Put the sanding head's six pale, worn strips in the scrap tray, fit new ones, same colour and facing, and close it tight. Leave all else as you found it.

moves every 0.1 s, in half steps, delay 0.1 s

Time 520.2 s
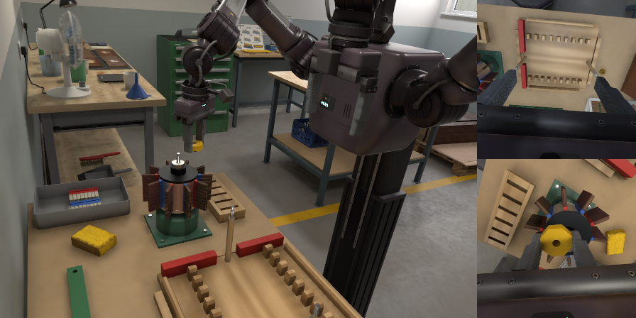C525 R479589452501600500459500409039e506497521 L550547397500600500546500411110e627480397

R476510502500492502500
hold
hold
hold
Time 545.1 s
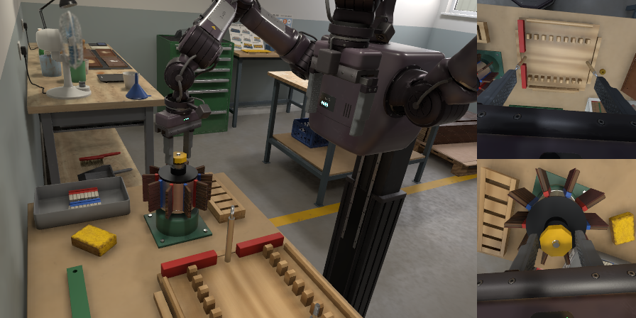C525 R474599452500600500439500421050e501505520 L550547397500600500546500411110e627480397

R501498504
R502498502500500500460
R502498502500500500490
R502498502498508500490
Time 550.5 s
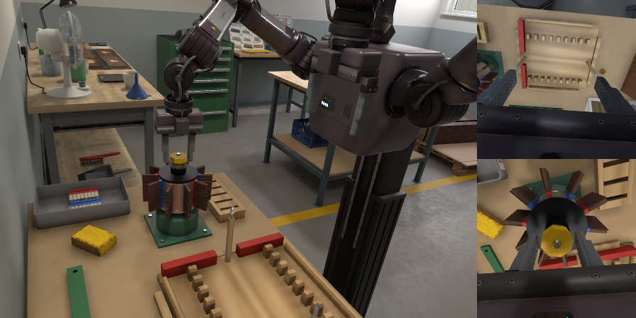C525 R474599452500600500585500553051e501505519 L550547397500600500546500411110e627480397

R502498502498398500500e496508499
R502498502500398500500e499504494
R501500504500400500500e499504494
R501500504500400500500e501500496
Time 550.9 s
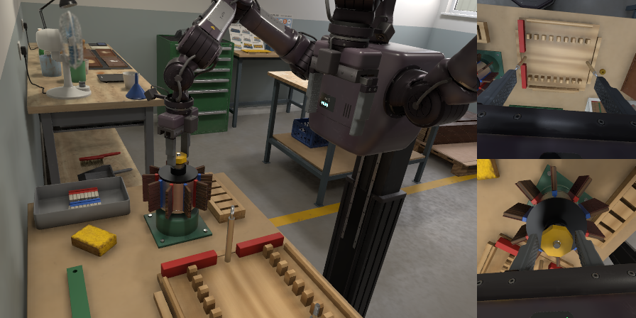C525 R474599452500600500523500597051e501505520 L550547397500600500546500411110e627480397

R502498502500398500500e499504496
R502498502498398500500
R501500504498400500500e501500496
R500498502500400502500e497506496
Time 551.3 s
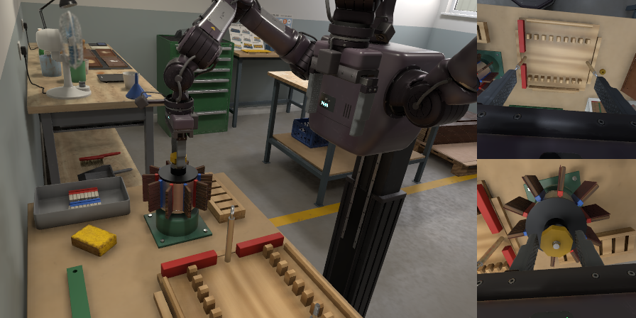C525 R474600452500600500456500590051e501505520 L550547397500600500546500411110e627480397

R502498502500398500500
R503498504500398500500e501500496
R502498502498398500500e498506498
R502500502500398500500e499504496
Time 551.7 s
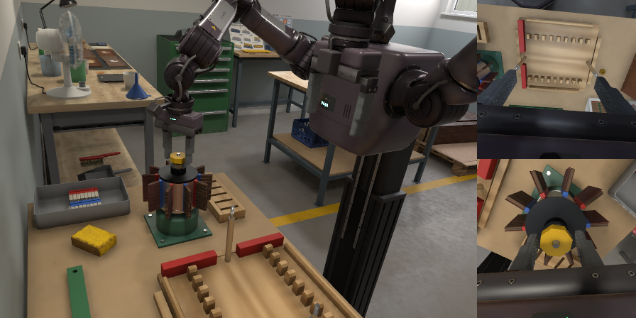C525 R474599452500600500405500532051e501504520 L550547397500600500546500411110e627480397

R501498504500422500500
R500498502500464500500
hold
hold
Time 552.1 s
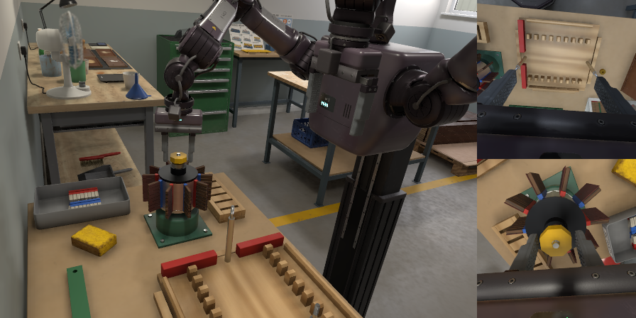C525 R474599452500600500401500487051e502504519 L550547397500600500546500411110e627480397

R501500504500502500460
R501500504500500500460
R503498504500500500460
hold
R500498502500500500460
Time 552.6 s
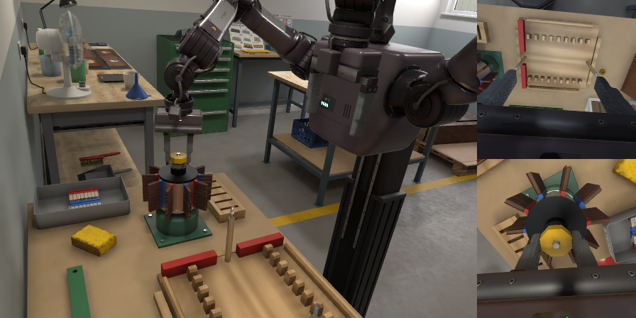C525 R474599452500600500401500487040e502504519 L550547397500600500546500411110e627480397

R500498502
R500498502498524500500
R500498502498568500500
R500498502500596500500
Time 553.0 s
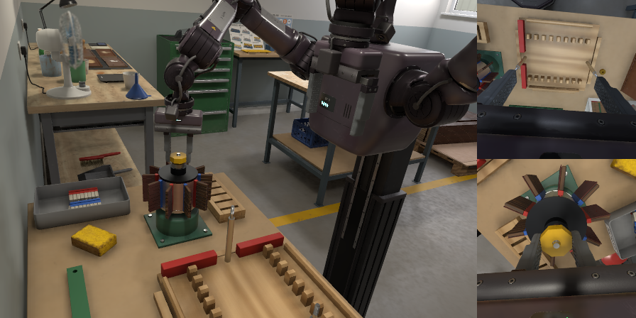C525 R474599452500600500401500511040e500506520 L550547397500600500546500411110e627480397

R500498502500602500500
R500498502500602500500
R500498502500604500500e490520500
R500498502500604500500e497506496
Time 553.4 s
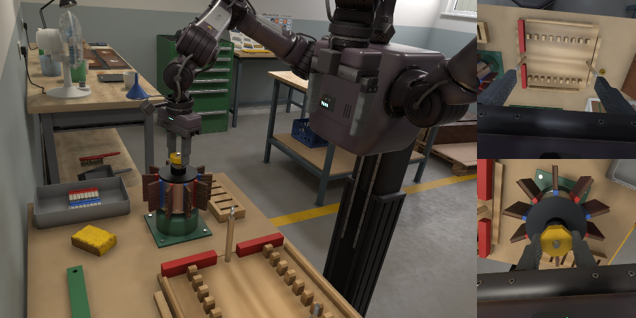C525 R474600452500600500439500579040e497511521 L550547397500600500546500411110e627480397

R500498502500604500500
R500498502500604500500e501502494
R500498502500604500500e505494493
R500498502500604500500e503498493
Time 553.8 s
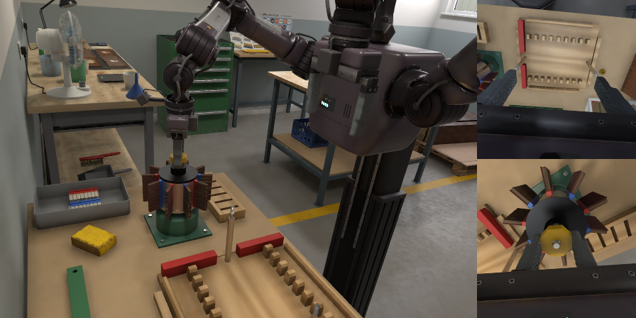C525 R474600452500600500514500599040e497511522 L550547397500600500546500411110e627480397

R500498502500604500500e499502494
R501498504500604500500e499504494
R501498504500604500500e503498493
R501498504500604500500
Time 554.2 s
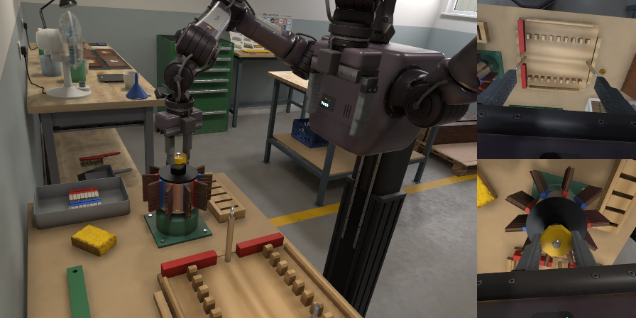C525 R474600452500600500581500558040e497511522 L550547397500600500546500411110e627480397

R501498504500604500500e501502492
R501498504500604500500e502498491
R501498504500604500500e502498491
R501498504500582500500
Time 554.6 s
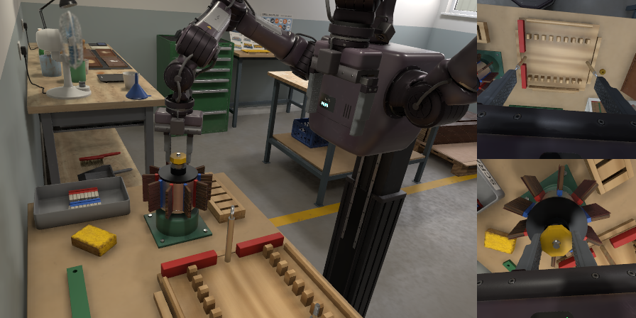C525 R474600452500600500599500484040e497511522 L550547397500600500546500411110e627480397

R501498504500542500500
hold
hold
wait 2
R501496504500510500500
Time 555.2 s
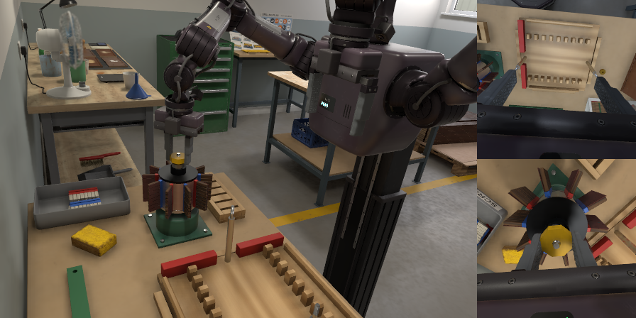C525 R474600452500600500595500470040e497511522 L550547397500600500546500411110e627480397

R499496506
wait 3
R499496506500508500520
hold
hold
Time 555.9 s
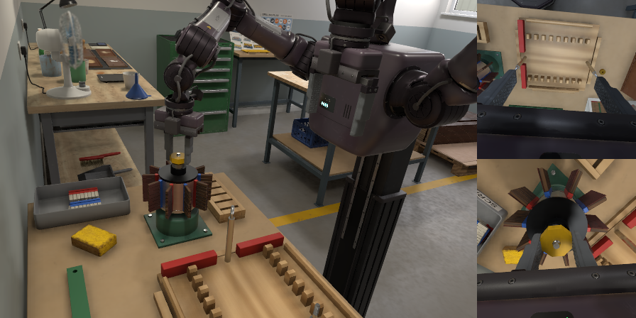C525 R474600452500600500595500470040e497511522 L550547397500600500546500411110e627480397

hold
R502498502
hold
R502494500500502500510
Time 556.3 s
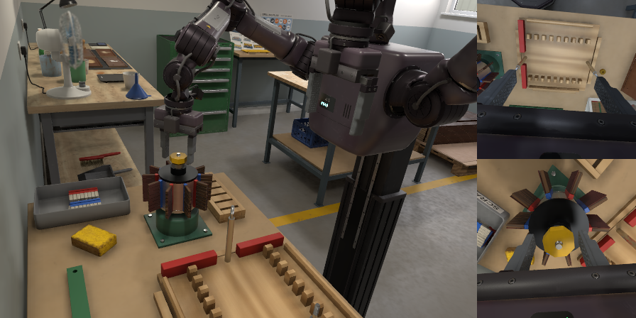C525 R474599453500600500594500467060e497511522 L550547398500600500546500411110e627480397

R502462502e515470493
R505426503e530446495
R512404510e539436501
R520396519500500500540e545434510
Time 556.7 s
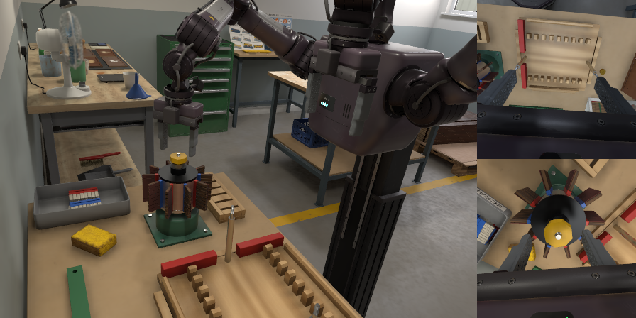C525 R474588453500600500594500466070e503501523 L550547397500600500546500411110e627480397

R532400531e549432526
R544412541e545442536
R542428543e543452537
R535448536e538464528
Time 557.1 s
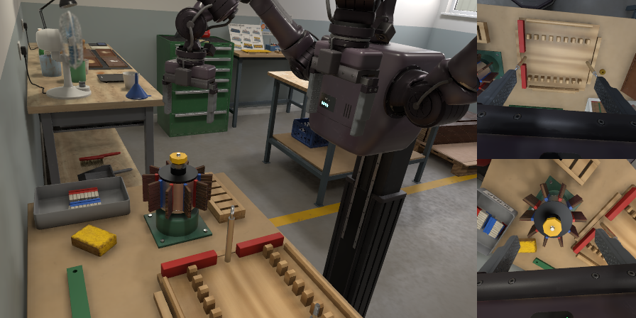C525 R481569458499600500594501466110e511490529 L550547397500600500546500411110e627480397

R520472521
hold
hold
hold
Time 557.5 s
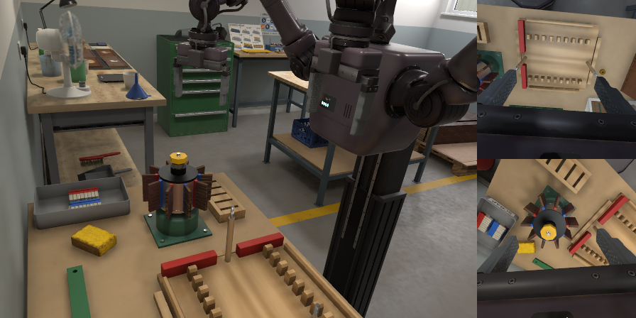C525 R485562463500600500594500466110e516485533 L550547397500600500546500411110e627480397

hold
hold
R505498503
R505498503
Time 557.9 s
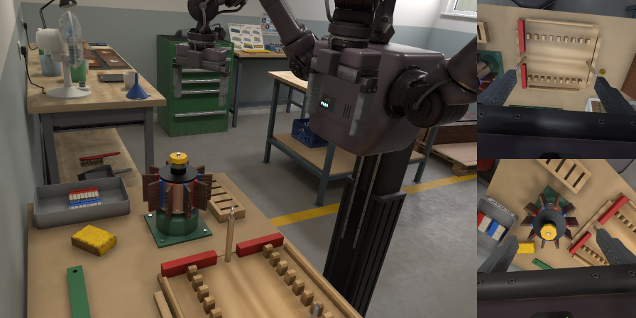C525 R485562463500600500594500466110e516485533 L550547397500600500546500411110e627480397

hold
hold
hold
hold
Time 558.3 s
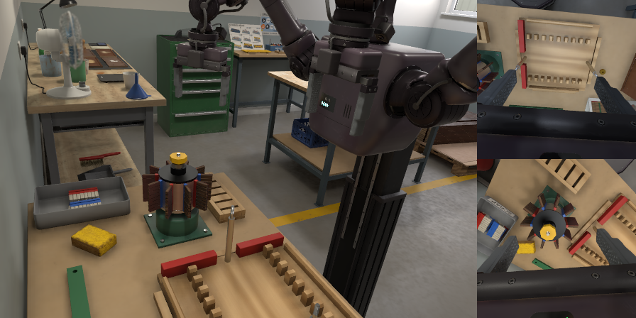C525 R485562463500600500594500466110e516485534 L550547397500600500546500411110e627480397

hold
hold
hold
hold
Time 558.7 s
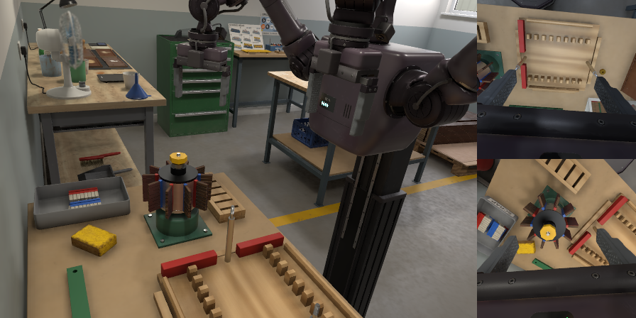C525 R485562463500600500594500466110e516485534 L550547397500600500546500411110e627480397

hold
hold
hold
hold
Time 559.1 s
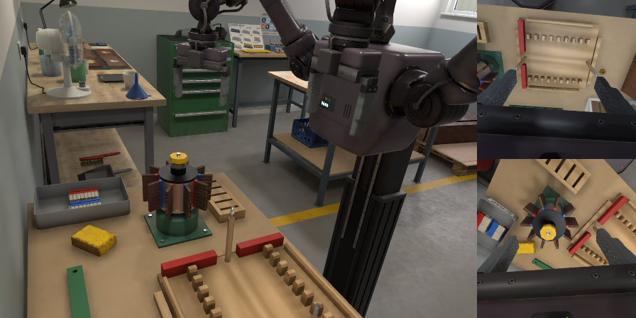C525 R485562463500600500594500466110e516485534 L550547397500600500546500411110e627480397

done
